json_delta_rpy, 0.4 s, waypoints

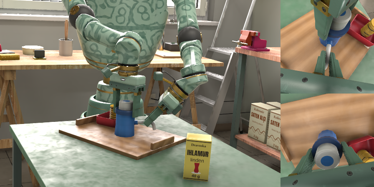R 568 28 90, 0 0 -100, -63 -77 0, 67. L 578 101 61, -8 -64 -77, -99 14 -1, 10. Base. Camera 1987 -14 466, -97 6 -22, 5 100 6

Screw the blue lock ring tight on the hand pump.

{"right": {"position": {"x": 0.0, "y": 0.0, "z": -2.0}, "rotation": {"roll": 0.0, "pitch": 0.0, "yaw": -49.8}, "grip": 0.52}, "left": {"position": {"x": 0.2, "y": -0.7, "z": 1.0}, "rotation": {"roll": 0.0, "pitch": -0.1, "yaw": -0.1}, "grip": 0.00}, "base": {"forward": 0.0, "left": -0.1, "turn_left": 0.0}}
